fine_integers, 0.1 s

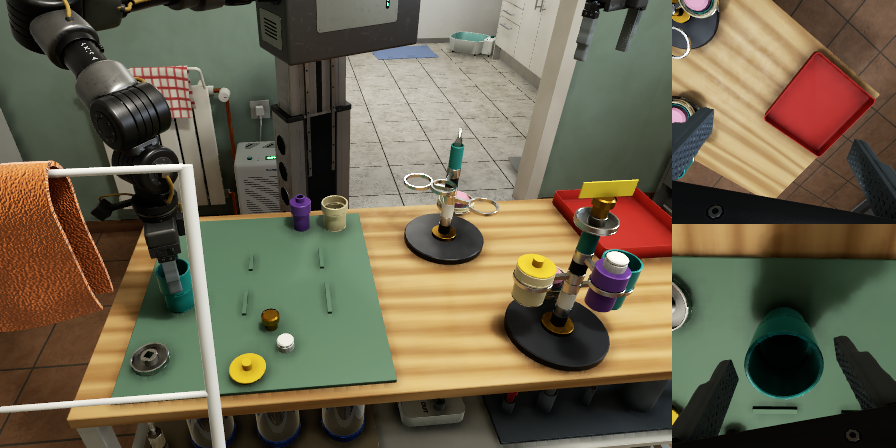R 411 -548 92, 0 0 -100, -98 18 0, 80. L 563 264 393, 0 0 -100, 0 100 0, 110. Base. Camera 1112 -619 647, -71 40 -58, 50 87 0
41132,-54785,9223,20037,-24137,-35,7973,56268,26403,39285,2,-31408,5,11000,0,0,0

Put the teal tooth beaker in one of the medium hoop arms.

41132,-54804,8000,20109,-24223,42,7973,56245,26406,39321,16,-31407,0,11000,1,-1,1
